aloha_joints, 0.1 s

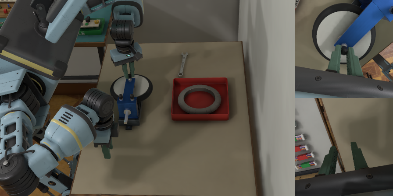R joints 137 79 -90 134 -77 99 -124, 359 -339 168, 0 0 -100, 1 100 0, 30. L joints 135 29 -94 125 -79 85 32, 375 80 142, 0 0 -100, -89 -46 0, 13. Torso joints 345. Base. Camera 678 -1379 1322, -12 74 -66, 99 9 -9
[2.360, 0.510, -1.637, 2.184, -1.373, 1.490, 0.563, 0.12, 2.392, 1.377, -1.573, 2.331, -1.344, 1.728, -2.156, 0.27, 0.345, 0.000, 0.000, 0.000]

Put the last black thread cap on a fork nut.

[2.340, 0.509, -1.654, 2.188, -1.402, 1.479, 0.568, 0.00, 2.391, 1.375, -1.573, 2.329, -1.345, 1.728, -2.156, 0.27, 0.345, 0.000, 0.000, 0.000]
